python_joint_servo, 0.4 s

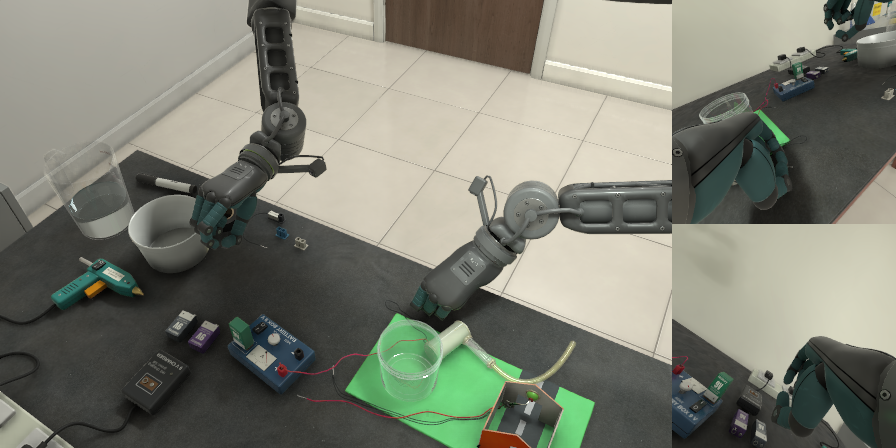R joints -1 57 -39 108 -56 -38 109, 531 -309 125, 67 0 -74, 74 1 67, 5, tips 18 32 106, 18 61 108, 6 43 74, -10 40 66. L joints 26 32 -78 103 0 -46 77, 383 -29 8, -5 -31 -95, -96 28 -4, 0, tips 17 -41 105, 19 -51 108, 6 -45 63, -10 -43 56. Torso joints 413. Base. Camera 902 185 740, -57 -42 -70, -53 84 -7
right.servo_j([-0.024, 0.997, -0.680, 1.888, -0.979, -0.662, 1.906])
right.gripper.move(0.005)
right.move_thumb(0.018, 0.032, 0.106)
right.move_index(0.018, 0.061, 0.108)
right.move_middle(0.006, 0.043, 0.074)
right.move_ring(-0.010, 0.040, 0.066)
left.servo_j([0.453, 0.550, -1.368, 1.800, 0.008, -0.805, 1.343])
left.gripper.move(0.000)
left.move_thumb(0.017, -0.041, 0.105)
left.move_index(0.019, -0.051, 0.108)
left.move_middle(0.006, -0.045, 0.063)
left.move_ring(-0.010, -0.043, 0.056)
torso.move(0.413)
base.move(0.000, 0.000, 0.000)

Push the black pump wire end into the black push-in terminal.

right.move_thumb(0.018, 0.033, 0.106)
right.move_index(0.018, 0.062, 0.108)
right.move_middle(0.006, 0.043, 0.075)
left.servo_j([0.440, 0.513, -1.357, 1.777, -0.004, -0.876, 1.365])
left.move_thumb(0.019, -0.045, 0.103)
left.move_index(0.021, -0.045, 0.103)
